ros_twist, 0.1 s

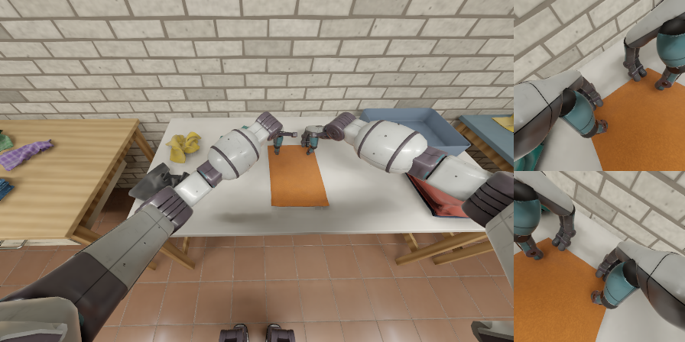R 822 -253 829, -2 11 -99, 99 17 0, 34, tips 22 31 153, 30 85 154, 6 85 155. L 821 -105 832, -1 -10 -99, -99 16 -1, 34, tips 21 -31 153, 30 -85 154, 6 -85 154. Base. Head 0 52. Camera 163 0 1483, 62 0 -79, 0 -100 0

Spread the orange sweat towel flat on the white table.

right_twist: {linear: {x: 0.009, y: 0.001, z: -0.013}, angular: {x: 0.00, y: 0.00, z: 0.00}}
right_gripper: {position: 0.034}
right_thumb: {thumb_x: 0.000, thumb_y: 0.000, thumb_z: 0.000}
right_index: {index_x: 0.000, index_y: 0.000, index_z: 0.000}
right_middle: {middle_x: 0.000, middle_y: 0.000, middle_z: 0.000}
left_twist: {linear: {x: 0.010, y: 0.000, z: -0.010}, angular: {x: 0.00, y: 0.00, z: 0.00}}
left_gripper: {position: 0.034}
left_thumb: {thumb_x: 0.000, thumb_y: 0.000, thumb_z: 0.000}
left_index: {index_x: 0.000, index_y: 0.000, index_z: 0.000}
left_middle: {middle_x: 0.000, middle_y: 0.000, middle_z: 0.000}
cmd_vel: {linear: {x: 0.000, y: 0.000}, angular: {z: 0.00}}
head: {pan: 0.00, tilt: 0.00}
